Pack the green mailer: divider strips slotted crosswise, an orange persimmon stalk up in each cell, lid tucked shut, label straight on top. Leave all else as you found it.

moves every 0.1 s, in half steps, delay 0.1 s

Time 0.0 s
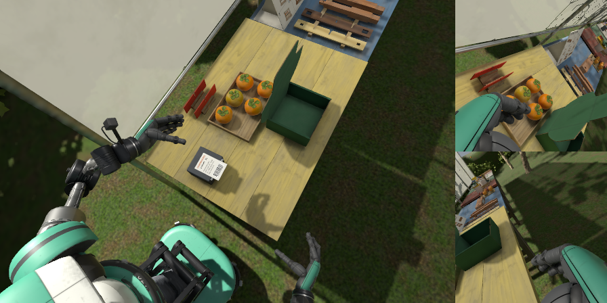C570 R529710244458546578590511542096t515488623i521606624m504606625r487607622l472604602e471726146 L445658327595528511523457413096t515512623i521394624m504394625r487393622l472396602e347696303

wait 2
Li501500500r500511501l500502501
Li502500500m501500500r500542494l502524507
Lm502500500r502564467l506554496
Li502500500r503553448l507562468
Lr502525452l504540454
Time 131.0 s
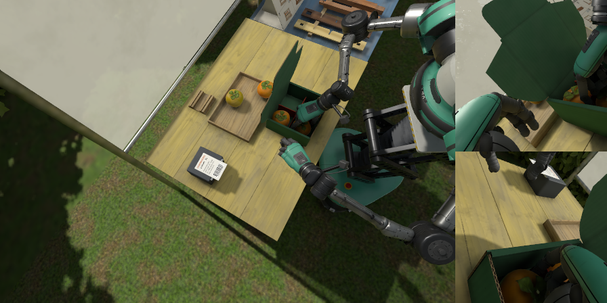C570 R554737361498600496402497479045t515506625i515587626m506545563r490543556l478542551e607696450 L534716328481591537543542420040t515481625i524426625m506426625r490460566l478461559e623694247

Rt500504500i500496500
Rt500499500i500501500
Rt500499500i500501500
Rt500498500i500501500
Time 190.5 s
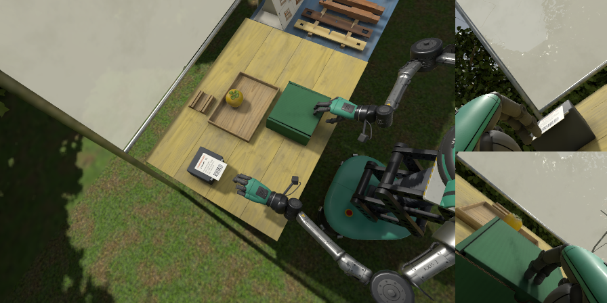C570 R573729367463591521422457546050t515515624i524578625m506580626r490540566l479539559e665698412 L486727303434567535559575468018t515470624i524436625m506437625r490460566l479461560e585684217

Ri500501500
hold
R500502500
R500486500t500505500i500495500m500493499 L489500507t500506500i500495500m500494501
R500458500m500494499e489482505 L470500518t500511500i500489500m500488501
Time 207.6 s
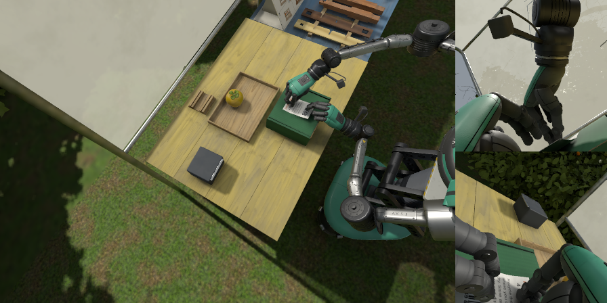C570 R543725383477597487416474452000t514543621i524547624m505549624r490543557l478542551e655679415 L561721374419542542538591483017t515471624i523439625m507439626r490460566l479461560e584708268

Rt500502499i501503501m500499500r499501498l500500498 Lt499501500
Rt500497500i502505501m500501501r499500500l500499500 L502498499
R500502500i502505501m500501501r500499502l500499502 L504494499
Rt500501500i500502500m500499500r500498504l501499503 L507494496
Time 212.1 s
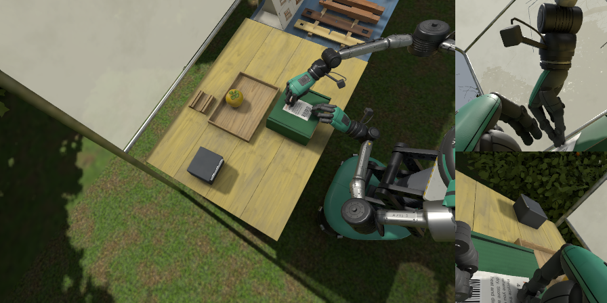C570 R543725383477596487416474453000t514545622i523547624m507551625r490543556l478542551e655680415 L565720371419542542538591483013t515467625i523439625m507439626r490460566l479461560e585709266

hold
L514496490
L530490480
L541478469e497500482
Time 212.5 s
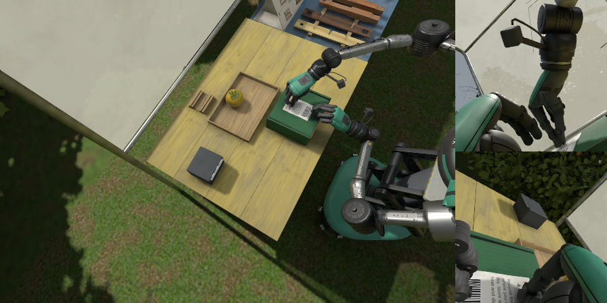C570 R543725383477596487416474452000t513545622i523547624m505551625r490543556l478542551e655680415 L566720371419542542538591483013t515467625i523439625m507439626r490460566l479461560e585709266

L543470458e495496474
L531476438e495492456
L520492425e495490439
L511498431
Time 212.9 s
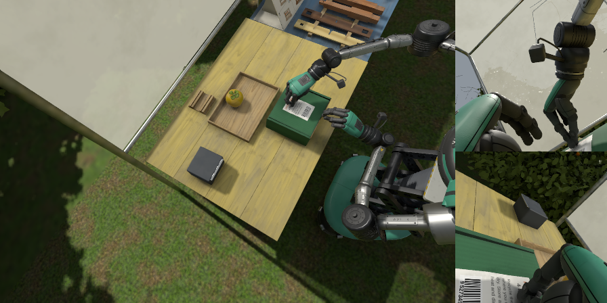C570 R543725383477596487416474452000t513545622i523547624m505551625r490543556l478542551e655680415 L574716361420542542538591482013t515467625i523439625m507439626r490460566l479461560e584709260

L506500451
L502500475
hold
hold
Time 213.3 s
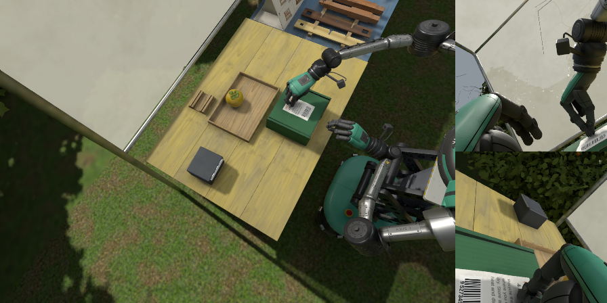C570 R543725383477596487416474452000t513545622i523547624m505551625r490543556l478542551e655680415 L576715350419542542538591483013t515467625i523439625m507439626r490460566l479461560e584707250

hold
R500496500
R503492497
R525488483
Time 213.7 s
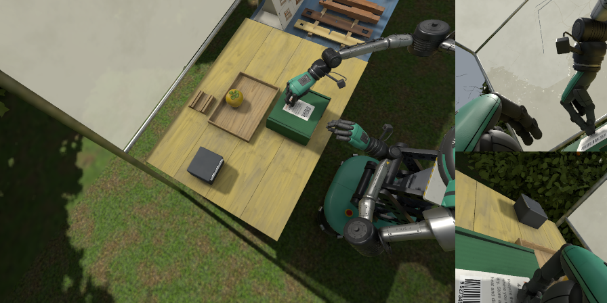C570 R543725383477597487416474452000t513545622i523547624m505551625r490543556l478542551e655680415 L576715350419542542538591483013t515467625i523439625m507439626r490460566l479461560e584707250

R544488472
R543498474
R527508485
R511516493
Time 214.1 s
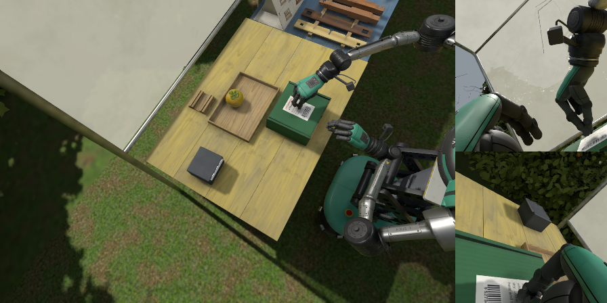C570 R550724379477596487416474453000t513545622i523547624m505551625r490543556l478542551e661678419 L576715350419542542538591483013t515467625i523439625m507439626r490460566l479461560e584707250

R503514497
R500510500t502502500i500501500m501496499r500501498l500501499
R500506500t502499500i501502500m501498499r500500501l501500501
R502498499t502501500i500500499m501496499r500499502l501499502
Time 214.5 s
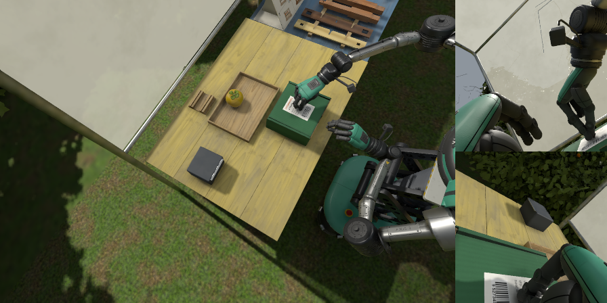C570 R551725378477596487416473453000t513545622i523547625m506551626r490543555l478542550e662679419 L576715350419542542538591483013t515467625i523439625m507439626r490460566l479461560e584707250

R505492497t503507498i499497499m500493497
R525488485t503510497i498496498m499492496
R545486474t503511496r500500499l500501499e530482519
R543496474t502509497m499493496r500501499
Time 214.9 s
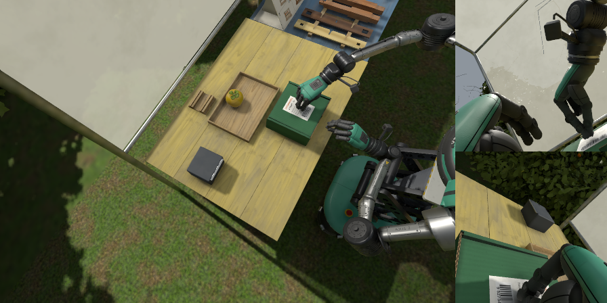C570 R554724376477597487416474452000t514544623i523547625m506551626r490542558l478541552e664679420 L576716350419542542538591483013t515467625i523439625m507439626r490460566l479461560e584707250

R527508485t503510496i499496498
R513518493r500501499
R501516498i499497498
R500510500t502506498i499499499m499495497r500501498l500500499
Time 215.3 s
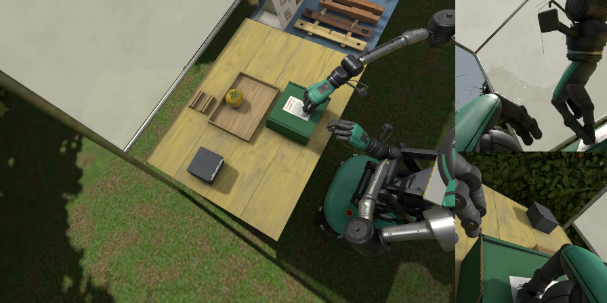C570 R559725373477596487416474453000t514544623i523547624m507551626r490543557l478542551e668677422 L576715350419542542538591483013t515467625i523439625m507439626r490460566l479461560e584707250

Rt502503499i500500499m499496498r500500499
Rt503508497i499497498m499493496r500499500l501500500
Rt503510497i499496498
hold
Rr500501500
R500502500t503509497i500499500l499500500 Lt500503500i500497500m500498500
R500478500t503500499i501506501m500500498r500499502l500499501 Lt500508500i500491500m500492500
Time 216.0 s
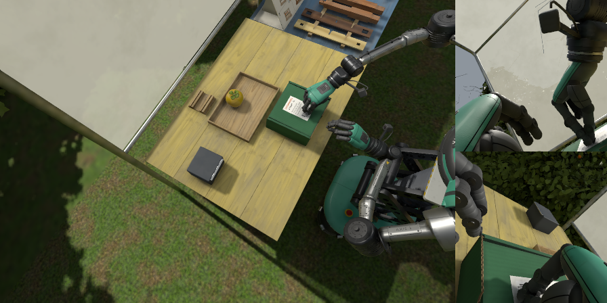C570 R559725373477596487416473453000t513545623i523547624m506552626r490543556l478542551e668678422 L576715350419542542538591483013t515467625i523439625m507439626r490460566l479461560e584707250

R505450503t502485501i502518503m500513500r500497504l501499503 Lt500513500i500487500m500487500
R526432514t501475502i501525501m500517500r500498505l501497506
R554436523t501476502i502522500m500520500r500499504l501498507
R570442531i499514498
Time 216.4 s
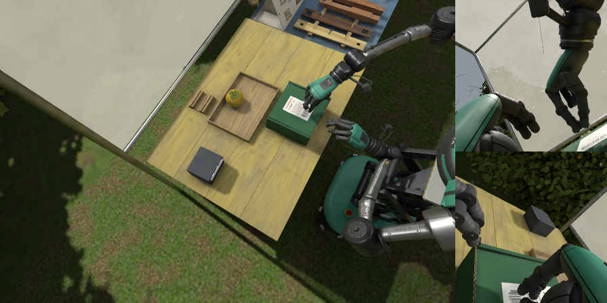C570 R561717374477597487416474452011t515534624i525560628m506561625r490541560l479540554e670675424 L576715350419542542538591483036t515478625i523428625m507428626r490460566l479461560e584707250

R578450536i499507498r500500502
R580456537r500500502l500500502e584472519
R577460534t500499500l500500501
R563466527r500500502
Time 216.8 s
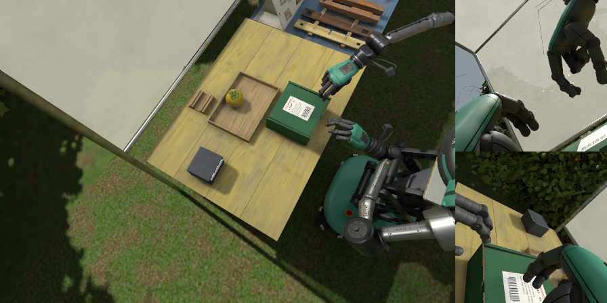C570 R577707381477596487416473453039t515520624i524574625m506574625r490541563l479539559e686669429 L576715350419542542538591483040t515481625i523426625m507426626r490460566l479461560e584707250

R544476519r500500502
R523488510
hold
hold
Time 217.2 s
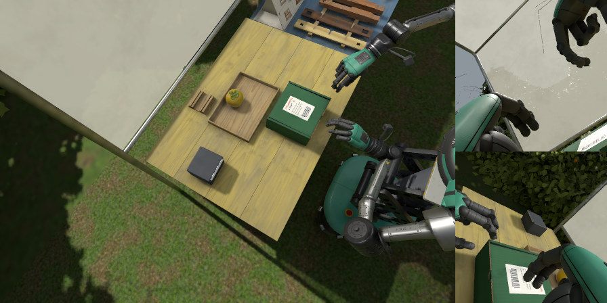C570 R587701385477596487416474453040t515519624i524575625m506574625r490541565l479539560e697667429 L576715350419542542538591483040t515481625i523426625m507426626r490460566l479461560e584707250

hold
hold
hold
L502498499
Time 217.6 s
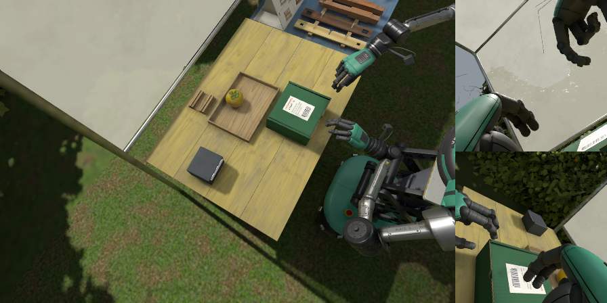C570 R587701385477597487416474452040t515519624i524575625m506574625r490541565l479539560e697667430 L576715350419542542538591483040t515481625i523426625m507426626r490460566l479461560e584707250

hold
hold
hold
hold
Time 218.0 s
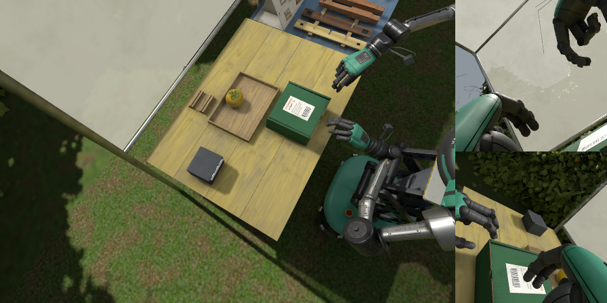C570 R587701385477597487416474452040t515519624i524575625m506574625r490541565l479539560e697667430 L576715350419542542538591483040t515481625i523426625m507426626r490460566l479461560e584707250

hold
hold
hold
hold
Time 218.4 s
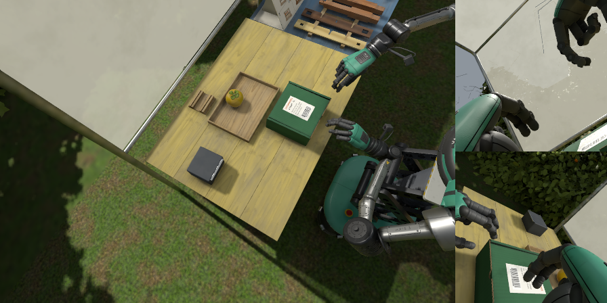C570 R587701385477597487416474452040t515519624i524575625m506574625r490541565l479539560e697667430 L576715350419542542538591483040t515481625i523426625m507426626r490460566l479461560e584707250

done
